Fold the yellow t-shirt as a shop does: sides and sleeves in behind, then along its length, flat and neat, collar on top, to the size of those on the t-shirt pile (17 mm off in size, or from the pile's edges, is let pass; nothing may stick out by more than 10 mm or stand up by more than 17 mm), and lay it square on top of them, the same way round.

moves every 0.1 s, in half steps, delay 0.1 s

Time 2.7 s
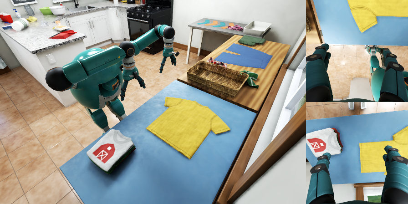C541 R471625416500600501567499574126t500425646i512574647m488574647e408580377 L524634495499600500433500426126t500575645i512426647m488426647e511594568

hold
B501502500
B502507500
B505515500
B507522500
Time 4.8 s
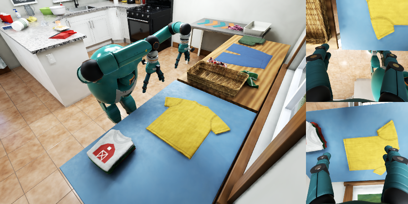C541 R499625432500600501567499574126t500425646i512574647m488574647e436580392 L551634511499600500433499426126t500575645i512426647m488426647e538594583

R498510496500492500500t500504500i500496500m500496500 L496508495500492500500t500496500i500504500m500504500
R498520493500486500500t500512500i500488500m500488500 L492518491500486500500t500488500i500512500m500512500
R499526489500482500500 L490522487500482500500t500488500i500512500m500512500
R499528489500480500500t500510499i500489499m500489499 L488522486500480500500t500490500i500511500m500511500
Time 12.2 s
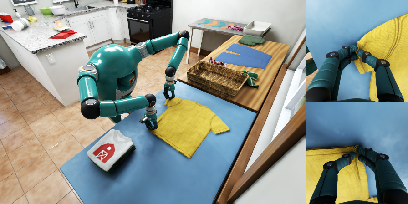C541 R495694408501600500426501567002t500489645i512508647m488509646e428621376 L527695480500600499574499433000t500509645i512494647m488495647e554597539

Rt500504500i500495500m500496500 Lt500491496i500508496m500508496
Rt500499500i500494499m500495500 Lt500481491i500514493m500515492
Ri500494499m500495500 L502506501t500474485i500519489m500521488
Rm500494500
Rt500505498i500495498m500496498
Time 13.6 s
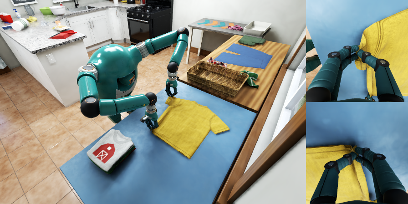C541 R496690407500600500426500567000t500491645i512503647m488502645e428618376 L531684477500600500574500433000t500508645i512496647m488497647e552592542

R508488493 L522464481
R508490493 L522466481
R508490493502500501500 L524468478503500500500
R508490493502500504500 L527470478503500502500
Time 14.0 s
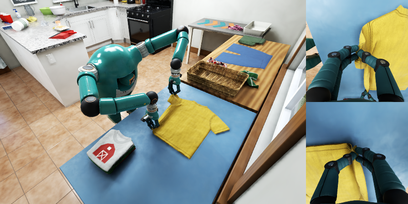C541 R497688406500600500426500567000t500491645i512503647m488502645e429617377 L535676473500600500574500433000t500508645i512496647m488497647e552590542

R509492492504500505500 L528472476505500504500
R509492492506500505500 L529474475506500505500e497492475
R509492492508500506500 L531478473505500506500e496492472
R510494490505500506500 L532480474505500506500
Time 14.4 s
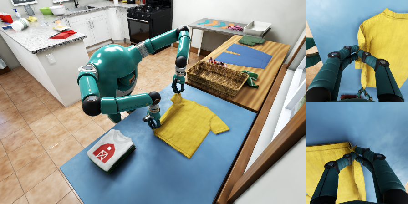C541 R499685404497600503426496567000t500491645i512503647m488502645e430617377 L541669468497600503574504433000t500508645i512496647m488497647e551589538

R513494490505500506500 L532484474506500505500
R510496490505500506500 L533488473508500506500
R510498490505500506500t500524486 L533490473507500508500
R509498492505500506500 L532494474505500506500
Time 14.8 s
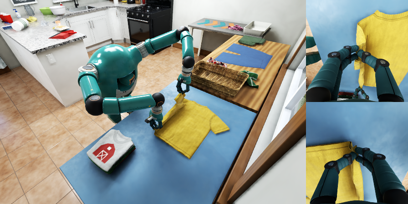C541 R501684403492599508426489567000t500491645i512503647m488502645e433617379 L548666462492599507574511433000t500508645i512496647m488497647e551589531

R506498495 L519498485
R504498498502500501500
R500500500 L500500500
hold
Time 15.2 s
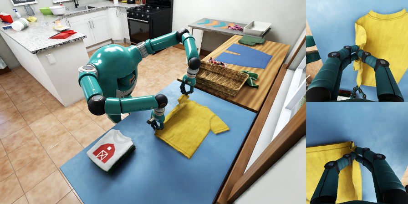C541 R502684401489599510427485566000t500491645i512503647m488502645e436618380 L552665459489599510573515433000t500508645i512496647m488497647e551590527

hold
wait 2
R500500497
hold
hold
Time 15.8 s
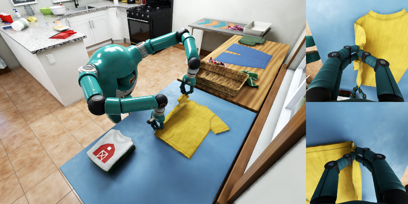C541 R502684401489599510427485566000t500491645i512503647m488502645e436618380 L552665459489599510573515433000t500508645i512496647m488497647e551590527

hold
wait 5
R499502502 L499500502
R498502503 L498500503 B501500500
R495500504 L495500504 B503500500
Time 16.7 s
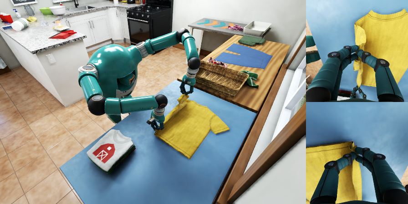C541 R502684401489599510427485566000t500491645i512503647m488502645e435618380 L552665459489599510573515433000t500508645i512496647m488497647e551590527

R492500507 L494500505 B505500500
R491500508 L491500508 B507500500
R489500511 L489500511 B509500500
R485500513 L485500513 B510500500
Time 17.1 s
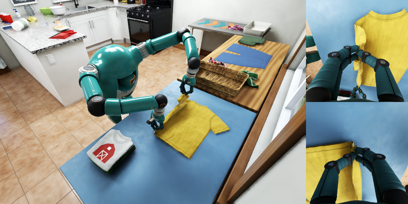C541 R502684401489599510427485567000t500491645i512503647m488502645e436618378 L552665459489599510573515433000t500508645i512496647m488497647e552590527

R483502515 L485500513502500501500 B511500500
R482500517e491492496 L481500515 B512500500
R481500518 L479500517 B514500500
R480500520 L480500520 B515500500
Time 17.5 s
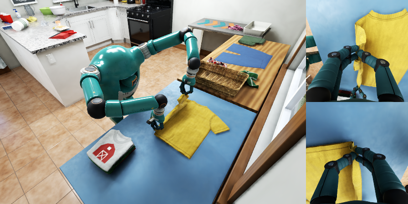C541 R502684401489599510427485567000t500491645i512503647m488502645e437617373 L552665459489599510573515434000t500508645i512496647m488497647e556590527

R478500519 L480500520 B515500500
R477500520 L477500520e498492516 B515500500
R475500523 L474500521e495486519 B516500500
R475500523 L475500523e497492520 B517500500
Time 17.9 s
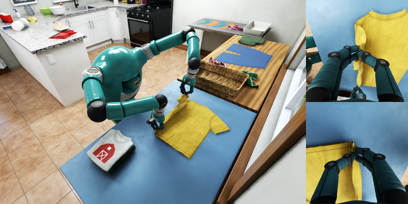C541 R502684401489599510427485567000t500491645i512503647m488502645e439617368 L552665459489599510573515434000t500508645i512496647m488497647e561589526

R476502522 L476502522 B517500500
R479500521 L476500522 B516500501
R477498523 L476498522 B516500501
R476500522 L476498522 B516500500
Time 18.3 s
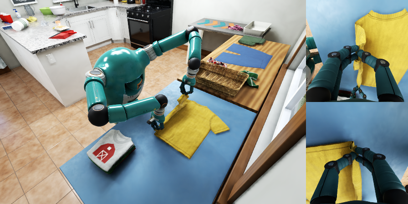C541 R502684401489599510427485566000t500491645i512503647m488502645e442616362 L552665459489599510573515434000t500508645i512496647m488497647e565587526

R477500520 L478500519 B515500500
R481500518 L479502517 B514500500
R481500518e497494500 L481500518 B513500500
R482500517e497494500 L482500517 B512500500
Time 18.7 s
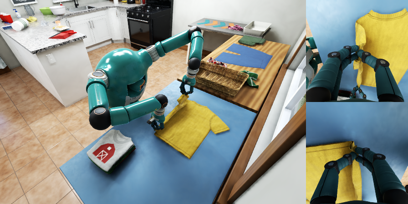C541 R503684401489599510427485566000t500491645i512503647m488502645e445616357 L552665459489599511573515434000t500508645i512496647m488497647e570587525

R483500515e496496499 L483500515 B511500500
R486500512 L486500512 B510500500
R487500510 L487500510 B508500500
R491498508 L491500508 B506500500
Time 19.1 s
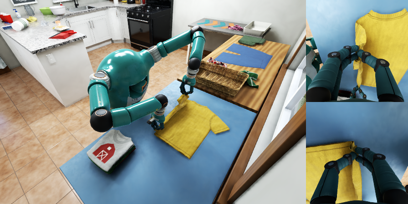C541 R503684401489599510427485567000t500491645i512503647m488502645e447615353 L552665459489599511573515434000t500508645i512496647m488497647e573587524

R492500507 L492500507 B505500500
R496500505 L495498504
hold
R499500502 L499500502
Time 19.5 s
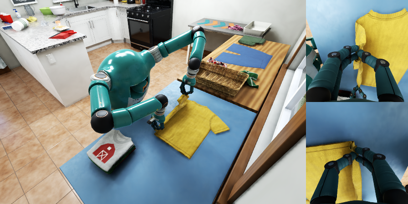C541 R503684401489599510427485566000t500491645i512503647m488502645e449615352 L552665459489599511573516434000t500508645i512496647m488497647e575587524

hold
hold
hold
hold
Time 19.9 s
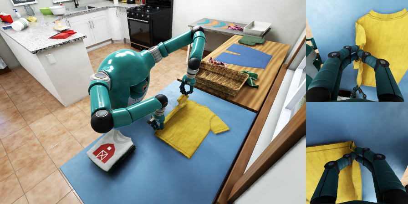C541 R502684401489599510427485566000t500491645i512503647m488502645e449615352 L552665459489599511573516434000t500508645i512496647m488497647e575587524

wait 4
R501498498502500501500 L506496495502500501500
R505496496503500502500 L511492489503500502500
R508494493504500505500 L517492485504500505500
R508496493504500505500 L519494485504500505500
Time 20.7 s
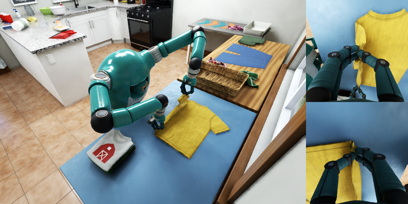C541 R503684401488599511427484566000t500491645i512503647m488502645e449615352 L553664458488599512573517434000t500508645i512496647m488497647e575587523

R508496493505500504500 L521496483504500505500
R506496492506500505500 L522496481505500504500
R507498490505500506500 L523498480506500505500
R510500490505500506500 L527500478505500506500
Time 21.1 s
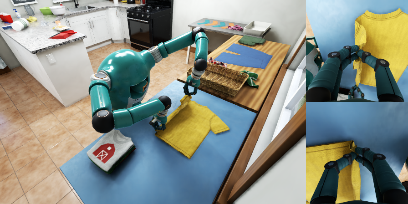C541 R504683400484598515428479566000t500491645i512503647m488502645e450616352 L557663454484598515572522435000t500508645i512496647m488497647e575587519

R512502491507500508500 L530508478505500506500
R512502491507500508500 L531516476505500506500
R513504490505500506500 L531522473506500505500
R513506487505500506500 L532528472508500506500
